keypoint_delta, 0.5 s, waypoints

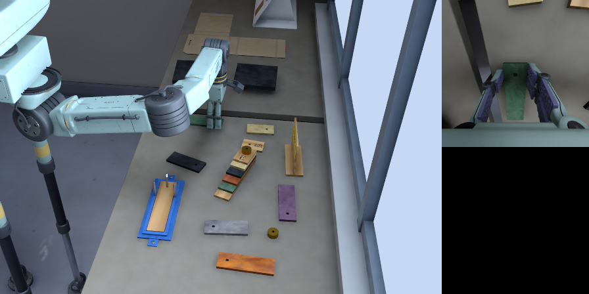R -1 951 1360, 0 100 0, -17 0 -98, 45. Base. Camera 971, 1 62 79, 100 -2 0

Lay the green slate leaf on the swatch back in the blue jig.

R500497499498499491501499510
